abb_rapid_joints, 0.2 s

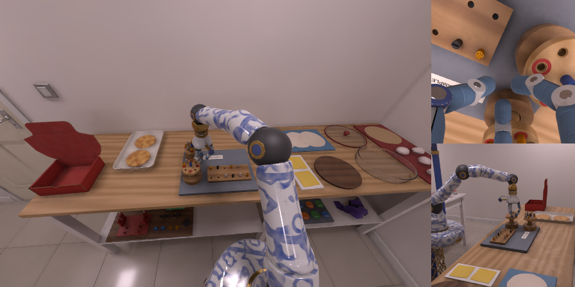R joints -14 40 32 72 -21 73 -51, 522 303 138, 1 1 -100, -13 99 1, 19, tips 0 -18 146, 15 9 146, -15 9 146. Torso joints 513. Base. Camera 23 164 685, 74 11 -66, 15 -99 0
MoveAbsJ [-14.2,40.4,32.4,72.0,-21.4,72.7,-51.1], vmax, fine, tool0;
g_MoveTo 19.4;
Set_thumb [0.0,-17.6,146.2];
Set_index [15.3,9.0,146.5];
Set_middle [-15.4,8.7,146.4];
Set_torso [513.1];
Set_base [0.0,0.0,0.0];

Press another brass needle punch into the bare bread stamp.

MoveAbsJ [-11.9,40.9,34.2,73.5,-22.7,71.6,-60.5], vmax, fine, tool0;
g_MoveTo 19.5;
Set_thumb [0.0,-17.1,146.0];
Set_index [14.9,8.6,146.4];
Set_middle [-15.1,8.9,146.5];
Set_base [-0.1,-0.1,0.0];
